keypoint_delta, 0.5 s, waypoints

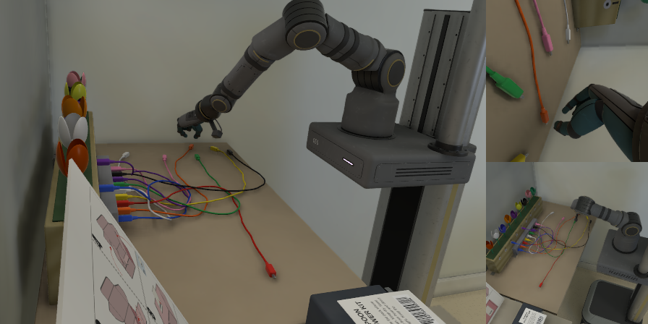R -125 367 1252, 6 74 67, -100 0 8, 9, tips 13 23 104, 13 55 105, 5 36 62. Base. Camera 413, 3 33 94, 100 -10 0

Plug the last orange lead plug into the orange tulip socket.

R500535506507501499499501501t501501500i500500500m500500500
